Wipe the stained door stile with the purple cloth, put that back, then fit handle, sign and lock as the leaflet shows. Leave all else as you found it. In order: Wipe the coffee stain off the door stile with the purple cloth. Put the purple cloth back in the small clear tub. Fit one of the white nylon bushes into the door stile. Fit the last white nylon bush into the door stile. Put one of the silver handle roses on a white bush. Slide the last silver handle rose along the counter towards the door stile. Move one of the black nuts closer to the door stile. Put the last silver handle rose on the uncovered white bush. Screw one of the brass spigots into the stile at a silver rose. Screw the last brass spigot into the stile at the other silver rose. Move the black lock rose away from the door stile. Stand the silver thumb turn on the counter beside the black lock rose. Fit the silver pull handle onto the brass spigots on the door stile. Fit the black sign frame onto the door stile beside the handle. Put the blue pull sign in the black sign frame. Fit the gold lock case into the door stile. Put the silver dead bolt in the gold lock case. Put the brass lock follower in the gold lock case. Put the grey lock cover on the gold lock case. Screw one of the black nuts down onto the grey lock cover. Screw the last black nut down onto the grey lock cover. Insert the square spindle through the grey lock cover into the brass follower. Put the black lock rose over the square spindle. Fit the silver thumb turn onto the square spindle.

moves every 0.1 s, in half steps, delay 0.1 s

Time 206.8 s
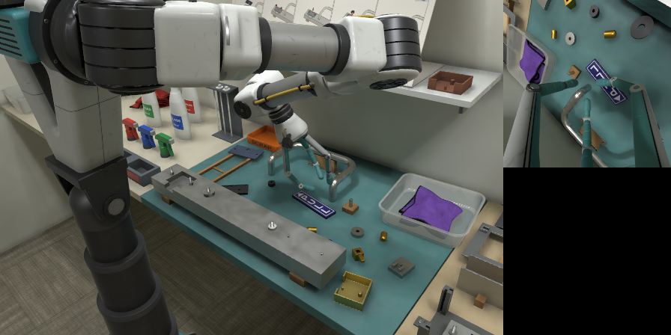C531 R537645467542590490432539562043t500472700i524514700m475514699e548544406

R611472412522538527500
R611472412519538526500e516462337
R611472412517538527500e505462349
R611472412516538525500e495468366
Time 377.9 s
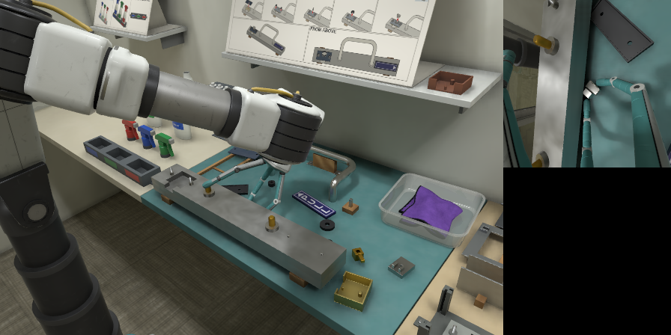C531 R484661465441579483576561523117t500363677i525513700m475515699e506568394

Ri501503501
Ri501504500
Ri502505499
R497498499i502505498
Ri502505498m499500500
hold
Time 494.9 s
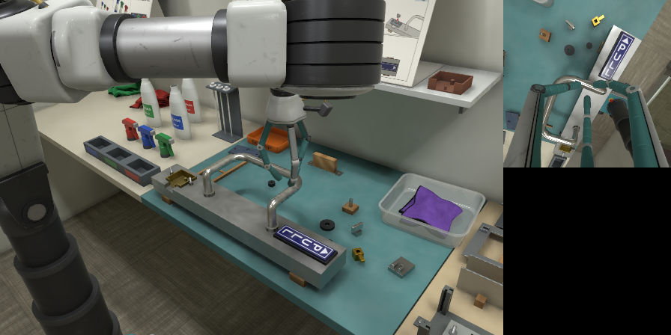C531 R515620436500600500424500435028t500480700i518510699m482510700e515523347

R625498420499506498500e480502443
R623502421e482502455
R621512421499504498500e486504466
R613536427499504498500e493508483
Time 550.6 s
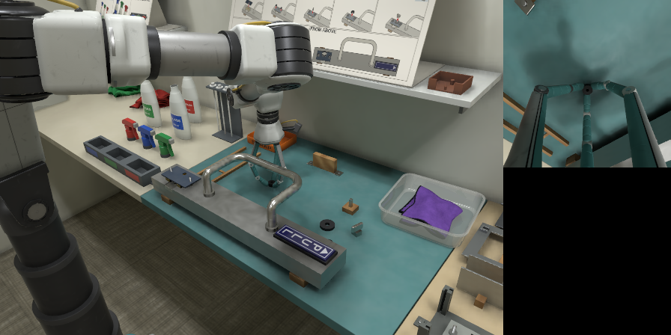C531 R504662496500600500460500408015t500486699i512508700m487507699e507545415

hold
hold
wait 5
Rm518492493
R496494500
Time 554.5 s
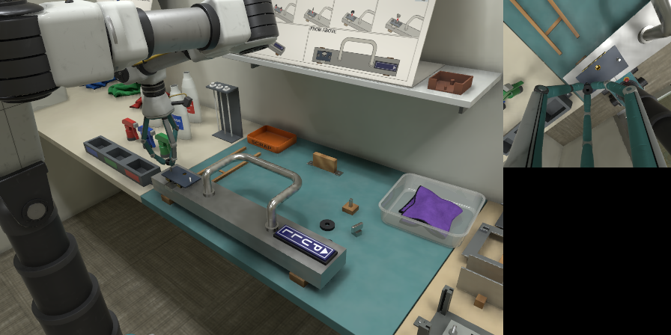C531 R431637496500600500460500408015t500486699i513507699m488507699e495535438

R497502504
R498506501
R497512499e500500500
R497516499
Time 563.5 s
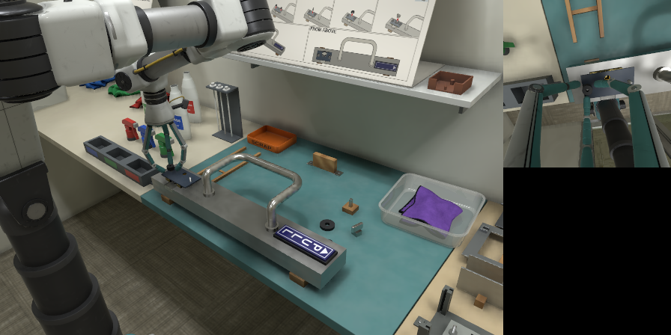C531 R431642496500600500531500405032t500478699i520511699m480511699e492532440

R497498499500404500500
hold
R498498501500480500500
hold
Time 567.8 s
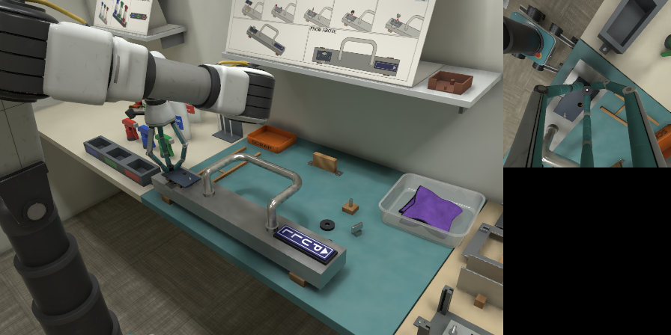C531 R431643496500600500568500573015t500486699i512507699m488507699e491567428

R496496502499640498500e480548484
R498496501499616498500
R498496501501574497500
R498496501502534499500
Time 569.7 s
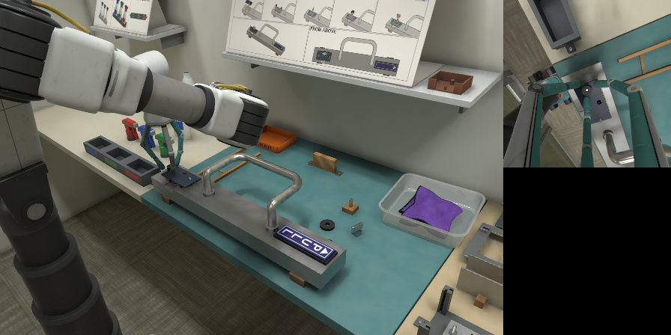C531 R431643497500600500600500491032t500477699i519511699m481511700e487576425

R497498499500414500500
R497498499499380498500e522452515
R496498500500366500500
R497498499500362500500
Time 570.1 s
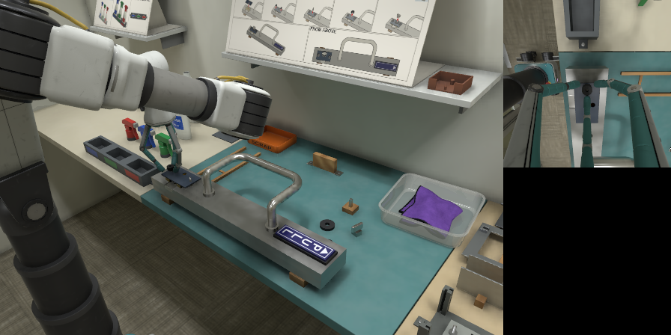C531 R431643496500600500589500545032t500477699i519511699m481511700e490570427

R497498499500362500500e519446517
R497498499500360500500
R498498501500360500500
R498498501500360500500
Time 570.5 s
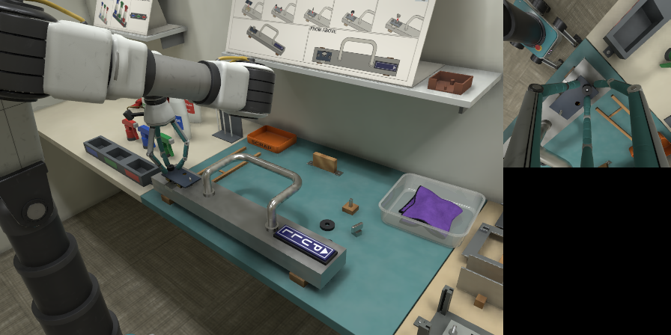C531 R431643496500600500540499592032t500477699i519511699m481511700e492564429

R498498501500360500500
R497498499500360500500e509452516
R497498499500360500500
R497498499500362500500
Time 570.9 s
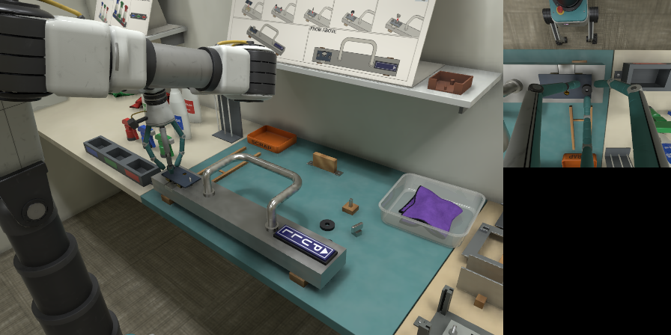C531 R431643497500600501453499588032t500477699i519511699m481511700e494554432

R497498499499362498500
R497500499499360498500
R498498501500360500500e501458515
R497498499500360500500
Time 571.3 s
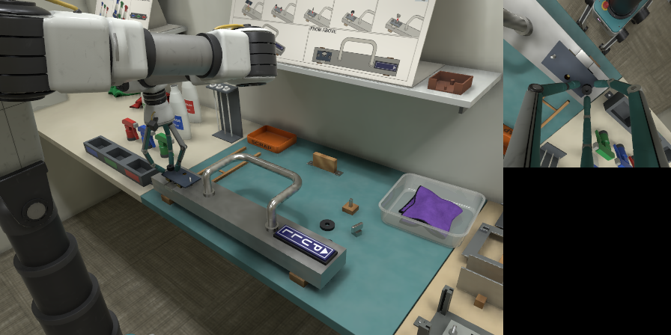C531 R431643496500600500408500538032t500477699i519511699m481511700e494550434

R497498499500360500500
R497498499500360500500
R497498499500360500500e500460512
R498498501500360500500
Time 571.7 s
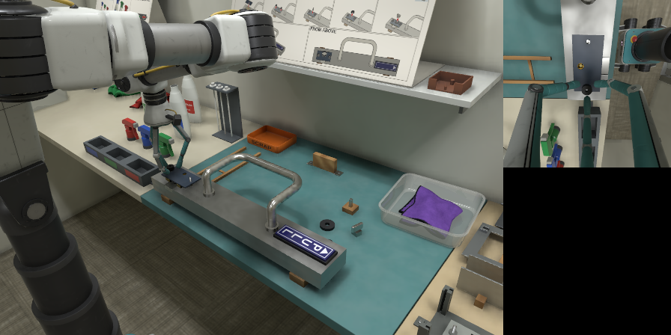C531 R431643496500600500412500452032t500477699i519511699m481511700e494542437

R498498501500360500500
R497498499500360500500
R497498499500360500500
R497498499500360500500e493466513
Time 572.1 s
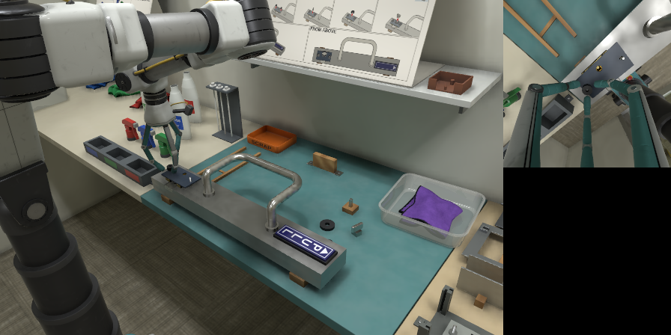C531 R431643496500600500472500404032t500477699i519511699m481511700e493536439

R497498499500360500500
R498498501500360500500
R498498501500368500500
R497498499500404500500
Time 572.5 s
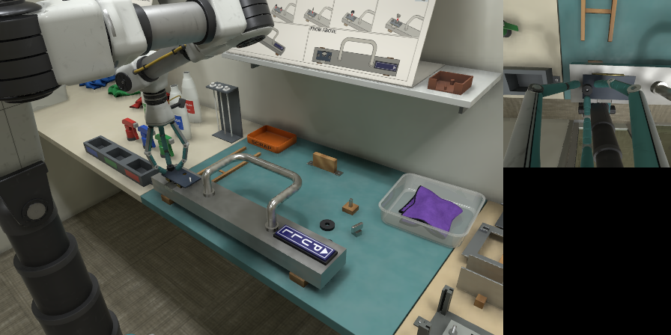C531 R431643497500600500540500408032t500477699i519511699m481511700e492532440

hold
hold
hold
hold
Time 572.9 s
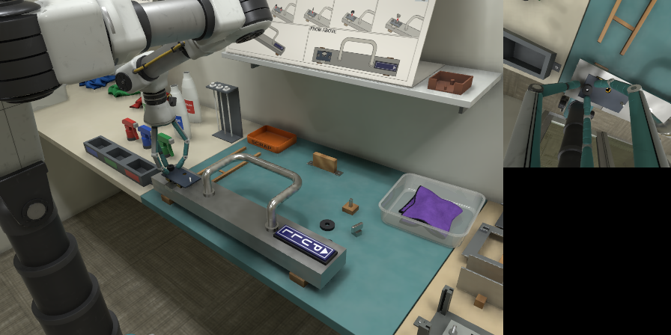C531 R431643496500600500567500426032t500477699i519511699m481511700e492530441

hold
Rt500504500i496498500m505497500
Rt500509500
Rt500504501
Rt500504500i496498500m504498500
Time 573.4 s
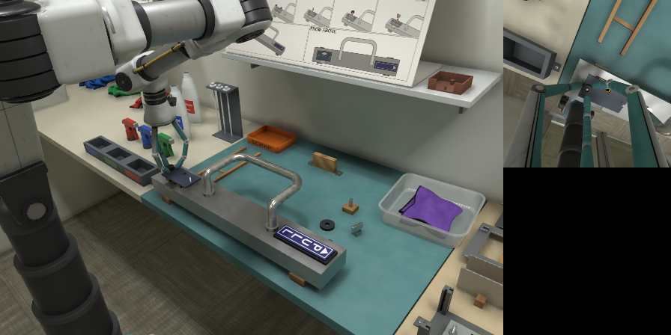C531 R431643496500600500567500426021t500484699i516509699m485509700e492530441

Rt500503500i496498500m503498500
Rt500501500i501500500m501499500
Rt500505498i495497498m507496497
Rt500509497i489494496m512493495
Rt500509497i489493496m512493495
Rt500510496i487492495m514492494
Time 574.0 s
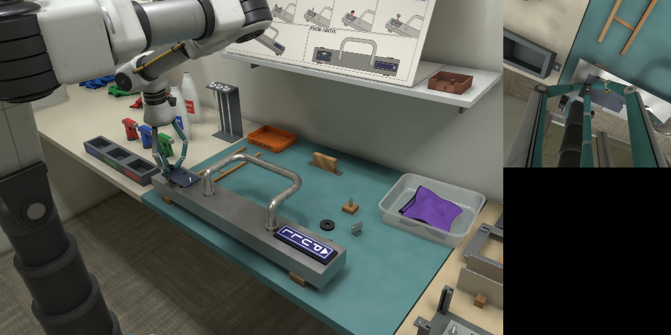C531 R431643496500600500567500426016t500486699i513508699m487507699e492530441

R498498501502522499500
R498498501502564499500m514493495e503510496
R498498501500604500500
R498498501500628500500
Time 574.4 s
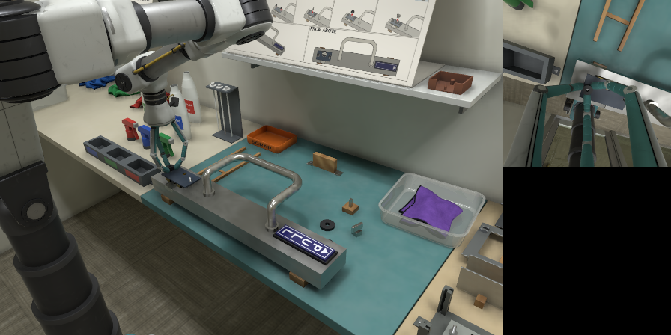C531 R431643496500600500552500414016t500486698i513507699m488507699e492531441

R500498500500638500500
R500498500500640500500e508530486
R499498498500640500500t500511497i485492494m515491494
R497498499500640500500t500513496i483491493m517490493
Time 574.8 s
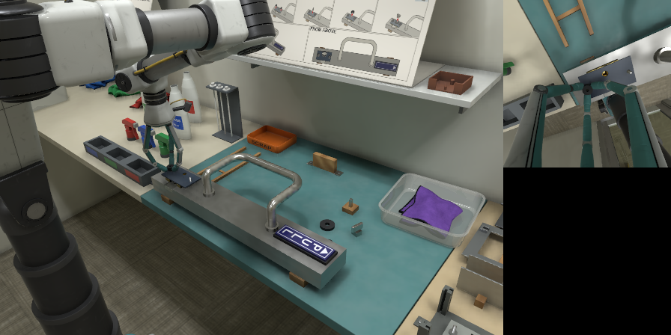C531 R431643497500600500468500405016t500486698i513507699m488507699e493536439

R497498499499640498500t500515495i481490492m519489492
R497498499499640498500e503532489
R497498499500640500500
R497498499500640500500
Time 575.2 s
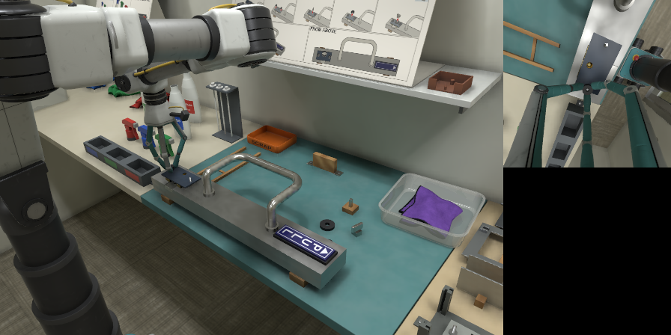C531 R431643497500600500410500456015t500486698i513507699m489507699e494542437

R496496497500640500500t500512496i483492494m515491494
R496496497500640500500t500509497i487494495m512493495e503534485
R496498497500640500500t500511496i485492494m515492494
R496496497500640500500t500513496i483491493m517491493
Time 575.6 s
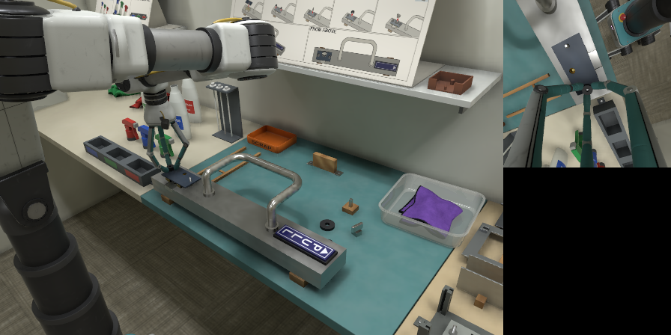C531 R431643497500600500406500533016t500486698i513507699m488507699e494548434

R495498498500640500500t500515495i481490492m519489492
R496496500500640500500e497540486
R496496500500640500500t500514495
R496496500500640500500
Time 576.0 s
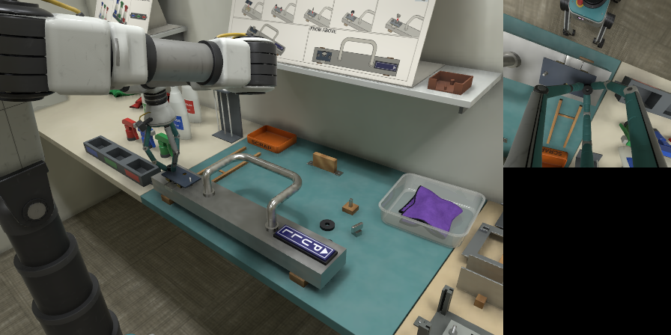C531 R431643496500600500449500586015t500486698i513507699m488506699e494554432

R496496500500640500500e492542486
R496496500500640500500
R494496501500640500500
R496496500500640500500t500512496i483491493m517491493
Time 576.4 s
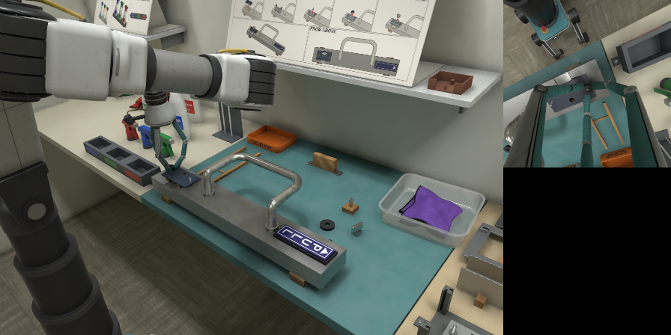C531 R431643496500600500535500594015t500486698i513508699m488507699e492563429

R496496502500640500500t500514495i481489492m519490492e486546483
R496496502500640500500
R495496503502640499500
R496496502502640499500t500513496i483491493m517491493e480546484
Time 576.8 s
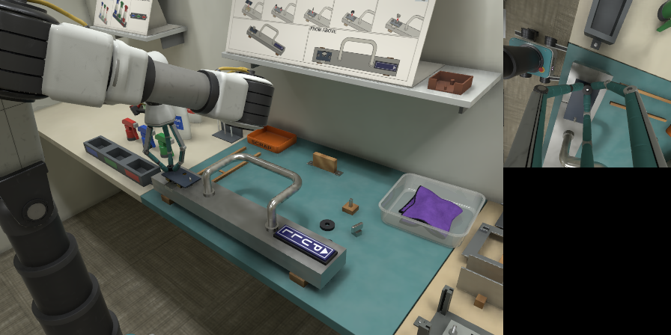C531 R431643496500600500587501550015t500486698i513507699m488507699e491569427

R496496502502616499500t500514495i481490492m519490492
R496496502500574500500
hold
Rm519489492
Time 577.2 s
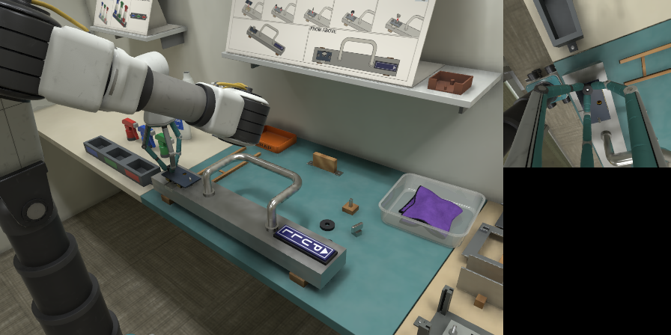C531 R431643496500600500600500493015t500487698i513508699m488507699e487575425

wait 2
Rt500510497i485492494m515492494
Rt500503499i495497498m505497498
R498496501t500499500i501500500m499500500
Rt500499500i501501500m499501500
Rt500498500i502501500m499501500
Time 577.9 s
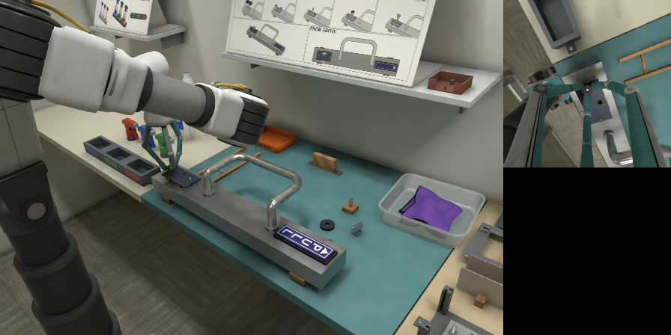C531 R431643496500600500600500490019t500485699i514508699m486508699e487576425

Rt500498500i502501500m499501500
Rt500495500i504502500m495503500
hold
Rt500496501i503502501
hold
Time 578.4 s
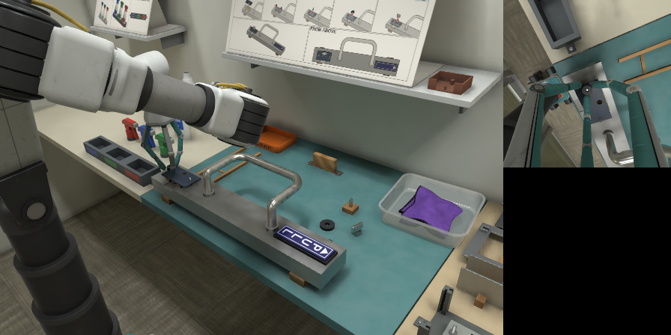C531 R431643496500600500600500490028t500480699i518510699m482511699e487576425

R497500499499494498500
R497500499499456498500t500499500
R497498499500414500500
R498498501500380500500e524452514
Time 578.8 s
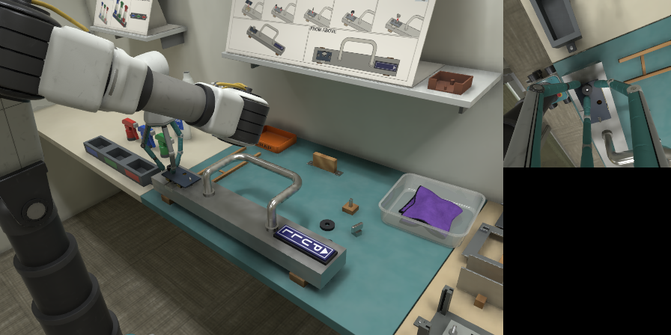C531 R431643496500600500600500496032t500478700i519512700m480511699e487575425

R497498499500366500500
R498498501500362500500
R497498499500362500500
R497498499500360500500e518450513
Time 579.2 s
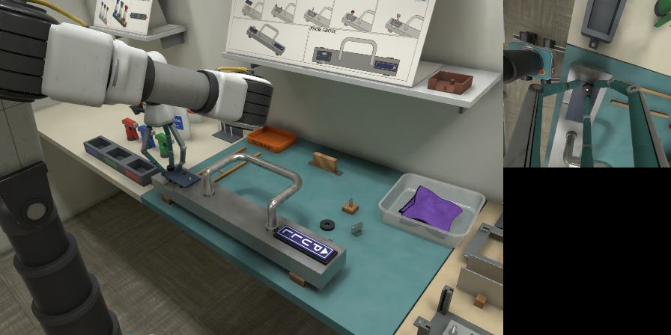C531 R431643496500600500578500562032t500477700i519512700m480511699e491568428

R497498499500360500500
R498498501500360500500
R497498499500360500500
R497498499500360500500e510452515
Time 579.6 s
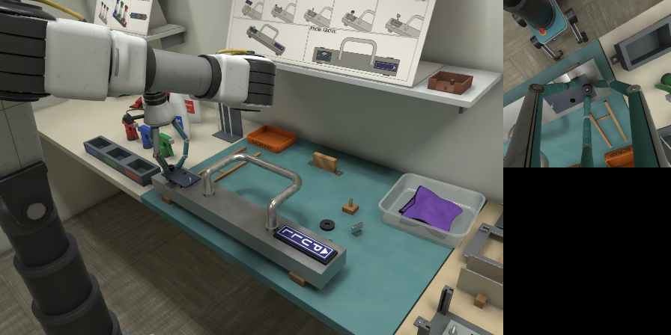C531 R431643496500600500511500599032t500477700i519512700m480511699e493560430

R497498499498360501500
R498498501500360500500
R498498501500362500500
R497498499500362500500
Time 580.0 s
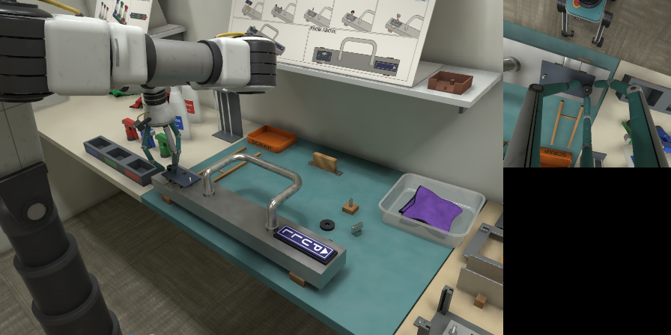C531 R431643496500600500429500571032t500477700i519512700m480511699e494551433

R497498499500360500500e501454515
R497498499499360498500
R497498499500360500500
R497498499500360500500
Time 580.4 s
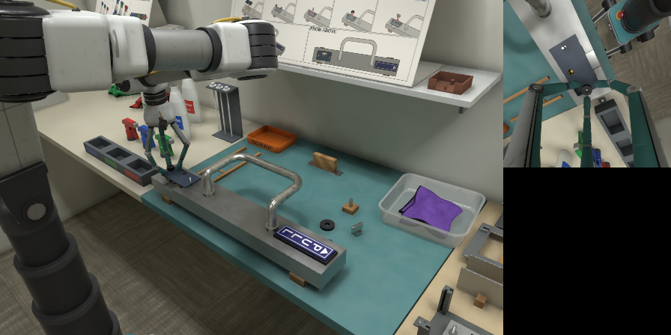C531 R431643496500600500400500500032t500477700i519512700m480511699e494544436

R498498501500360500500
R497498499500360500500
R498498501500360500500e494462515
R497498499500360500500
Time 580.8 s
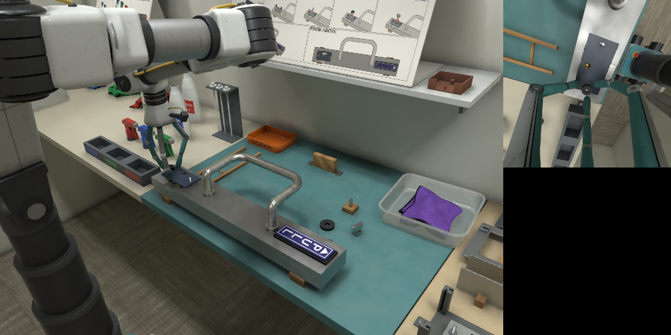C531 R431643496500600500430500429032t500477700i519512700m480511699e494539438

R498498501500360500500
R497498499500360500500
R497498499500360500500
R499498498500360500500e494468510
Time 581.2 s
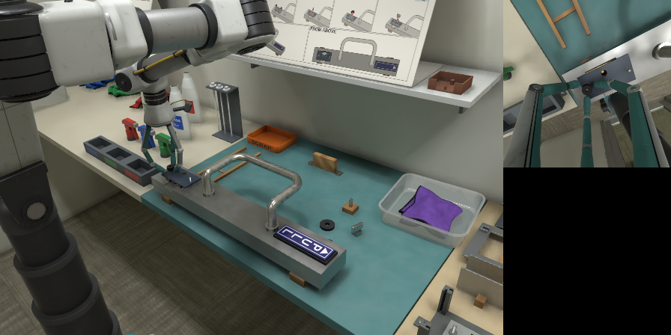C531 R431643496500600500502500400032t500477700i519512700m480511699e493533440

R498498501502368499500
R498498501500404500500
hold
R497498499500480500500
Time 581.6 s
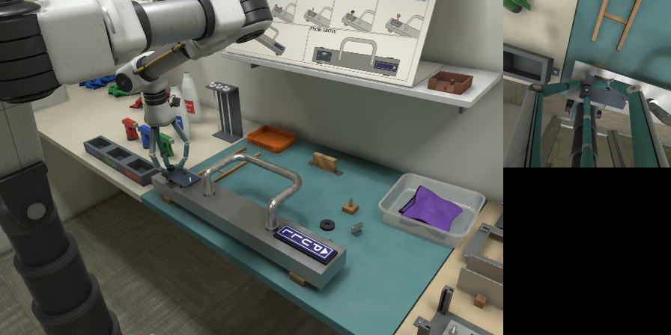C531 R431643496500600500564500423032t500477700i519512700m480511699e492529442

hold
hold
hold
Rt500505500i495497500m504498500
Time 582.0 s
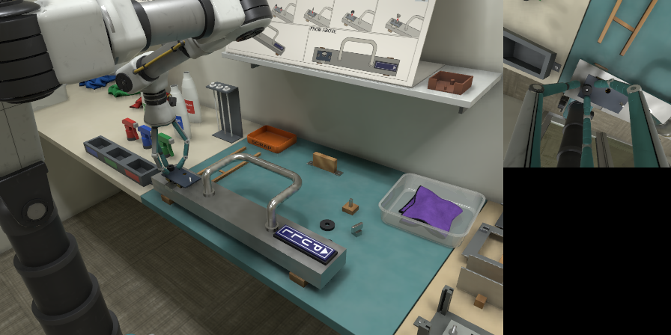C531 R431643496500600500567500426032t500477700i519512700m480511699e492529441

hold
Rt500505500i495497500m504498500
Rt500505500i496497500m504498500
Rm504498500
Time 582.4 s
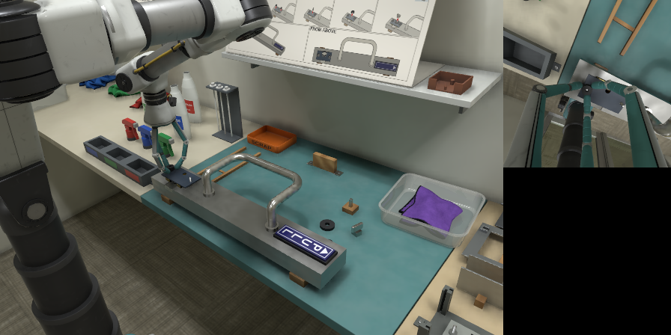C531 R431643496500600500567500426020t500484700i514508700m485509699e492529441

Rt500505498i493496497m506496498
Rt500510496i486492494m513492495
Rt500514494i481489491m518489492
R497498499500524500500t500515495i481489492m518490492
R497498499500566500500i480488492m519489492
R497498499500606500500i480488491
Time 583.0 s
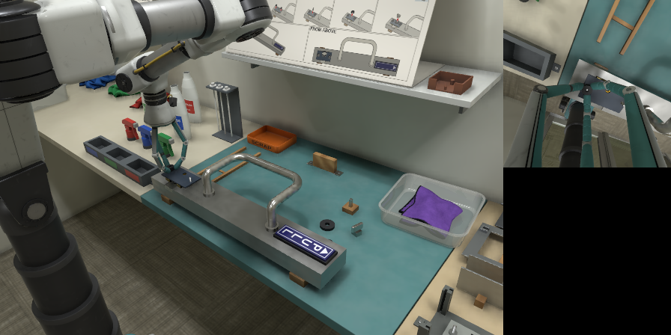C531 R431643496500600500558500418015t500486698i512507699m488507699e492530441

R497498499500628500500e508526489
R498498501500636500500
R498498501500640500500
R498498501500640500500
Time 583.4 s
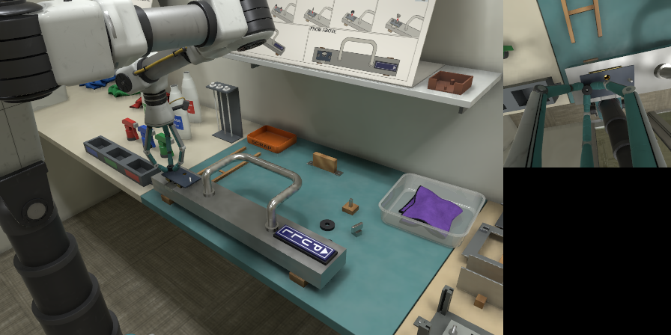C531 R431643496500600500498500400015t500486698i512507699m488507699e493534440

R497498499500640500500e507530487
R497498499499640498500
R497498499499640498500
R497498499500640500500
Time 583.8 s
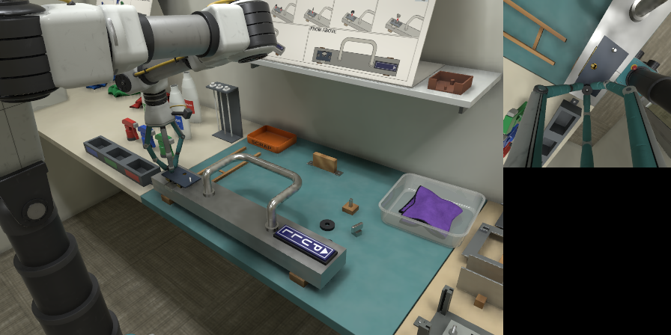C531 R431643496500600500421500439015t500486699i512507699m488507699e494540437

R499498498500640500500m519491492
R499496498500640500500e505534484
R497498499500640500500
R497498499500640500500
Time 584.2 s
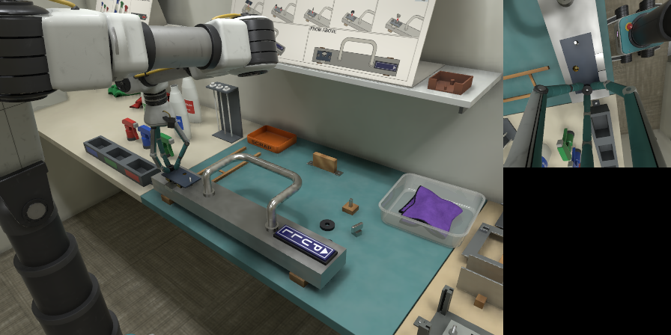C531 R431643496500600500401500514015t500486698i512507699m488507699e494546435

R497498499500640500500
R497496499500640500500e499538485
R497496499500640500500
R497496499500640500500
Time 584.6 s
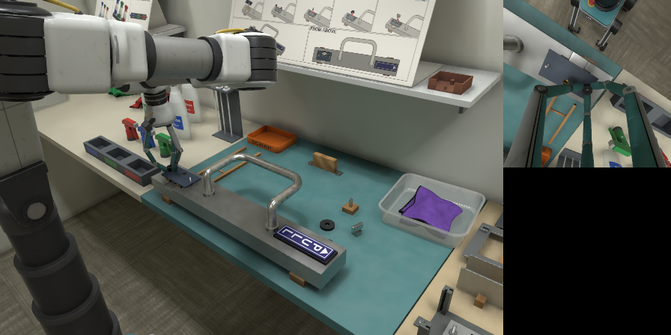C531 R431643496500600500433500574015t500486698i512507699m488507699e494552433

R497496499500640500500
R497496499500640500500e492542486
R496498500500640500500
R496496500500640500500
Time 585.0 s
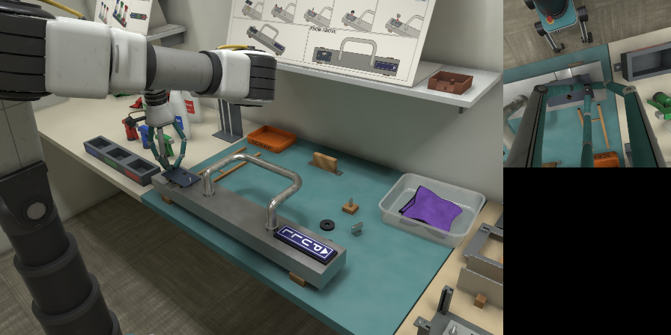C531 R431643496500600500505500600015t500486698i513507699m488508699e493559430

R496496500500640500500i478489491m518489492e488544486
R496496500500640500500
R496496500500640500500
R497496499500640500500e482546485
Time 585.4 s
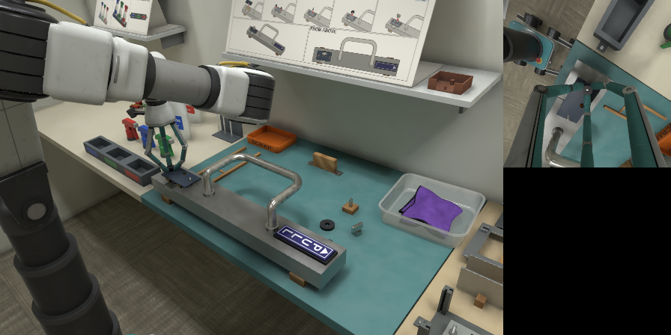C531 R431643496500600500575500566015t500486699i512507699m488507699e492566428

R498496501500640500500
R498496501499616498500
R498496501499574498500
hold
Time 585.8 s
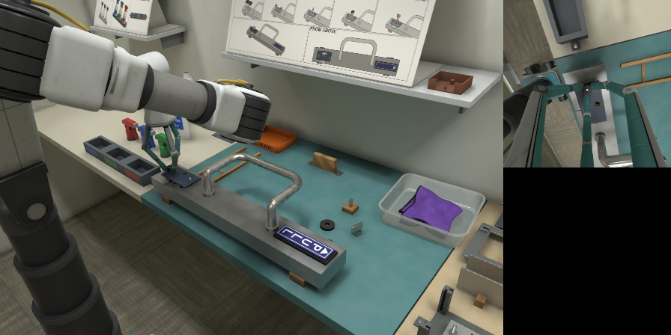C531 R431643496500600500600500495015t500486699i512507699m488507699e488575425

hold
hold
R497496499
Rt500511497i484491494m515493495
Rt500504499i494497498m505498498
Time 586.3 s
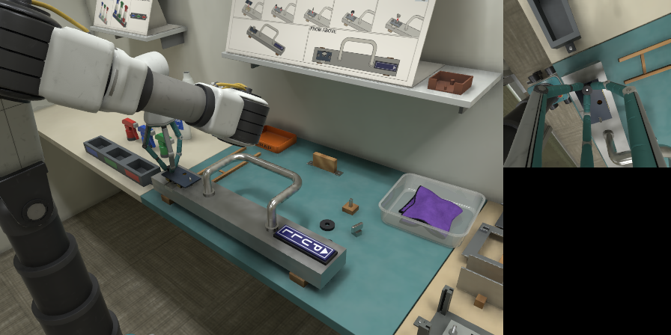C531 R431643496500600500600500490017t500485699i513507699m487508699e487576425

Rt500499500i501500500m499500500
Rt500499500i501501500m499500500
R497498499t500498500i501501500m499500500
Rt500498500i501501500m498501500
Rt500495500i505503500m495503500
hold
Rt500497500i504502500
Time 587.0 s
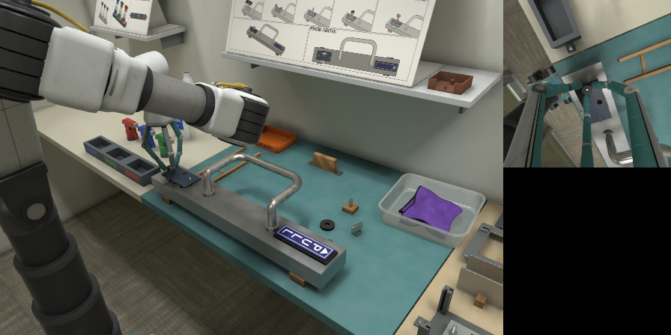C531 R431643496500600500600500490027t500480699i517510700m483510699e487576425

Rt500498500
R497498499500494500500
R497498499500456500500
R497498499500414500500e519464510
